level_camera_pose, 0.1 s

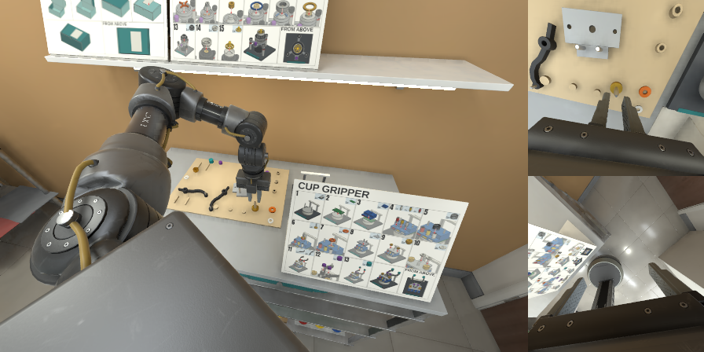R 538 262 66, 0 100 0, 72 0 -69, 110. L -35 562 462, 0 100 0, 99 0 -16, 22. Base. Head 44 44. Camera 638, 0 70 72, 100 0 0
R635565266500600500572500431110 L491640366500600500599500484022 B500500500 E500500

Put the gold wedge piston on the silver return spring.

R635566267 L491645366
